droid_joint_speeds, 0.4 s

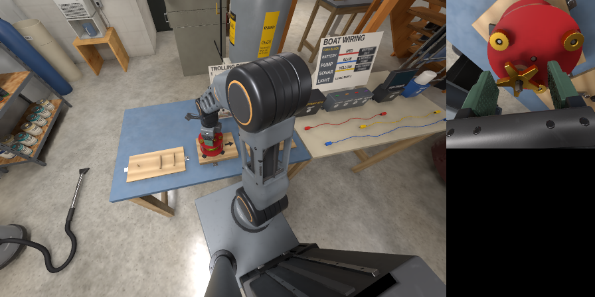R joints -6 12 126 0 43 129, 410 38 974, 0 0 -100, 84 -55 0, 66. Torso joints 522. Base. Head -22 58. Camera 4 141 1536, 49 -20 -85, -37 -93 0

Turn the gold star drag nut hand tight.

[0.00, 0.00, -0.01, 0.02, 0.01, -2.10, 0.30, 0.000, 0.000, 0.000, 0.000, 0.00, 0.00]
